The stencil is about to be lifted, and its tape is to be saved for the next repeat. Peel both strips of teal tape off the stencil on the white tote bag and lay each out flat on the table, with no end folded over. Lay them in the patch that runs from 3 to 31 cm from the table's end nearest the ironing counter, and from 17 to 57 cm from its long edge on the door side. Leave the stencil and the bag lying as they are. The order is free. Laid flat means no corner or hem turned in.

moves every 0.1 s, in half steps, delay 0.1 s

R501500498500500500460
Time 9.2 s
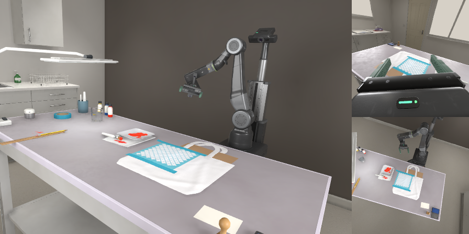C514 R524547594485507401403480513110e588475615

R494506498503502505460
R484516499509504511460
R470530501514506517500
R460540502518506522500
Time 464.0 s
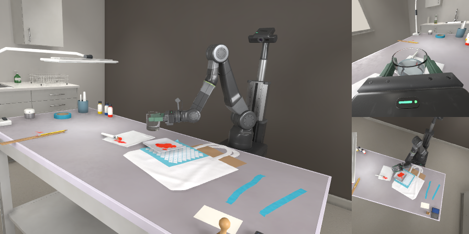C514 R466579564401512502503500600076e554489587

R433496557500510500500
R433496557500510500500
R434496559499512502500
R434496557499512502500
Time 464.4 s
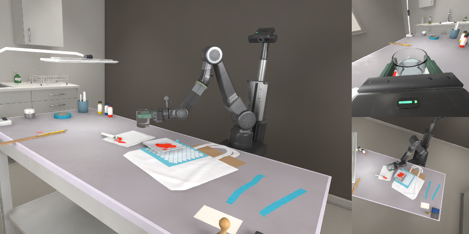C514 R451579576401512510510500599076e548492592

R434496557500510500500
R433496557500510500500
R433494557500512500500
R434496557500512500500
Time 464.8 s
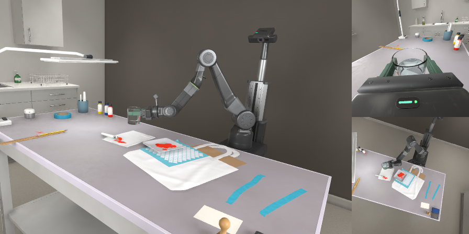C514 R436579589402512518519500598076e542496597

R434496557500510500500
R434498557499508502500
R434498557499508502500
R434502557500506500500
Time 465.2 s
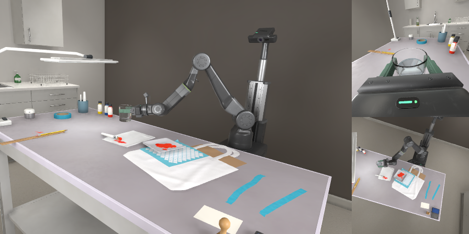C514 R421580602404512525525501597076e535502602

R435502556500506500500
R435500556500506500500
R434500557500506500500
R434500557499504502500
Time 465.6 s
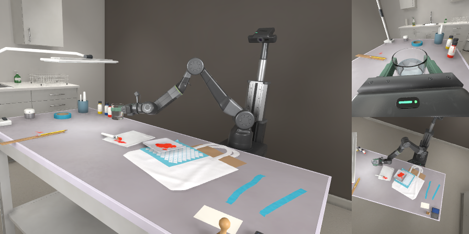C514 R406581615405513529529500596076e528510608

R435502556499504502500
R435502556500506500500
R438502554500506500500
R443500550500504500500
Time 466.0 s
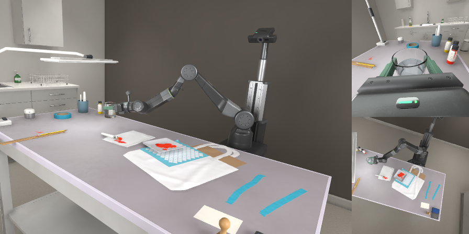C514 R393582626406513532533500595076e522517613

R449502545499504502500
R455502537
R463506531500502500500
R469506526
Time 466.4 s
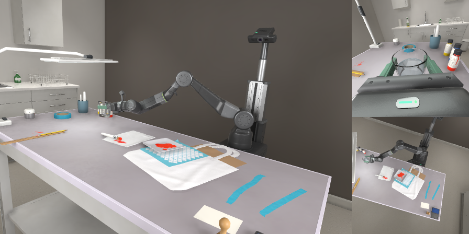C514 R381584637407512535535500594076e515530618

R470510524
R470512524
R472512525
R472512525
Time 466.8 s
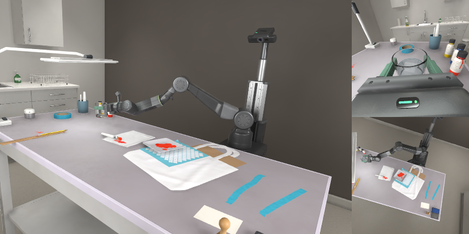C514 R374588642407513535535500594076e511539621

R473512525
R473514525
R474512523
R477512520
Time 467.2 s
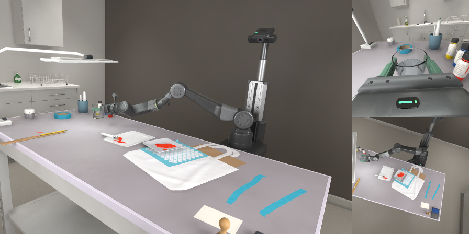C514 R368591648407513535535500594076e508547623

R483508516
R491502510
hold
hold
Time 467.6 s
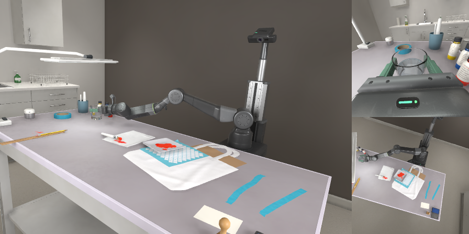C514 R364593650407513535535500594076e506556624

hold
hold
hold
R506494500
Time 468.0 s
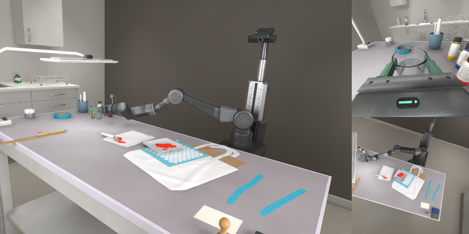C514 R365593650407513535535500594076e506556624

R508494500
R508494500
hold
hold
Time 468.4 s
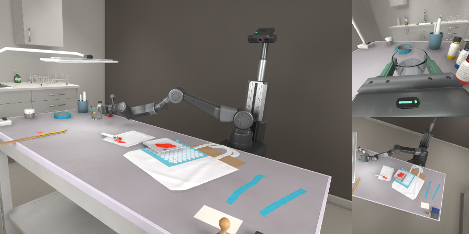C514 R365593650407513535535500594076e506555624

R504500501501500502500
R506506500
R506512500501502502500
R506508502
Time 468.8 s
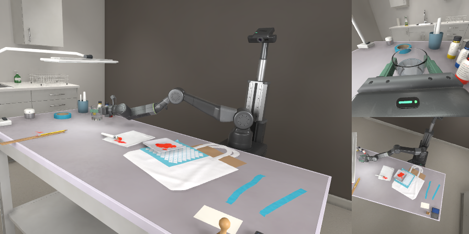C514 R366595650407511536536500593076e506556624

R504506499
hold
hold
R504494501
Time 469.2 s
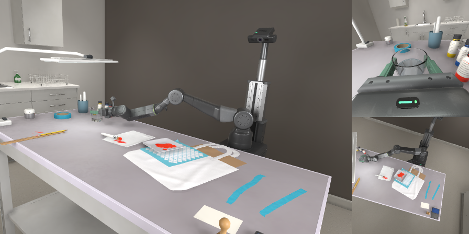C514 R366596650407511536536500593076e506557624

hold
hold
R504494501
hold
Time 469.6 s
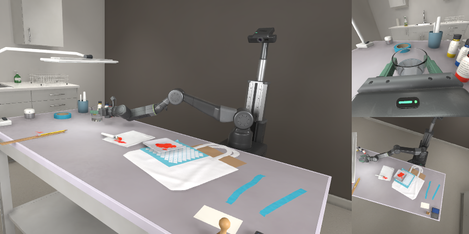C514 R366596650407511536536500593076e506557624

hold
hold
hold
R504498501
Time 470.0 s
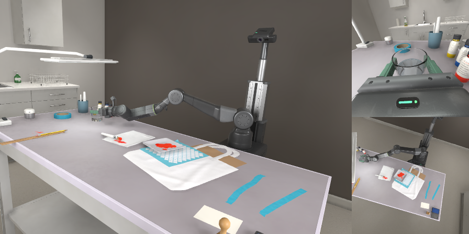C514 R366596650407511536536500593076e506557624

R504500501
R504500501
R504498499
R504500499
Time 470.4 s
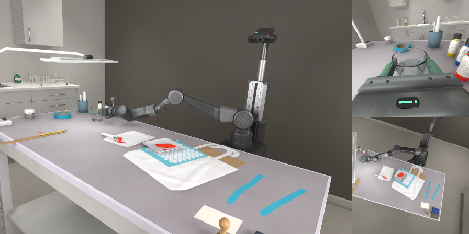C514 R366597650407511536536500593076e506557624

hold
R504500501
R504500501
R504502501
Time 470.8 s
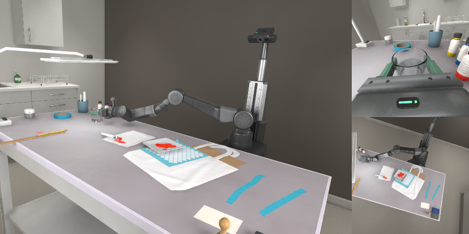C514 R366597650407511536536500593076e506558624

R504496501
hold
hold
hold
